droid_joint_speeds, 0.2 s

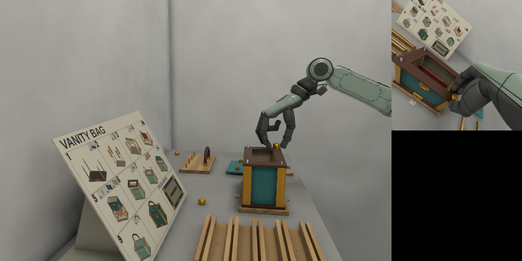R joints 4 16 100 4 -79 -6, 673 -12 155, 0 -1 -100, 100 4 0, 28, tips 19 33 149, 30 79 150, 8 80 150, -13 48 80. Torso joints 758. Base. Camera 746 967 373, 19 -97 -18, -98 -19 -1

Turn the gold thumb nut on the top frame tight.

[0.29, 0.19, -0.27, 0.93, -0.23, -1.47, 0.76, 0.000, 0.000, 0.000, 0.000, 0.000, 0.000, 0.000, 0.000, 0.000, 0.000, 0.000, 0.000, 0.000, 0.000, 0.000, 0.00]
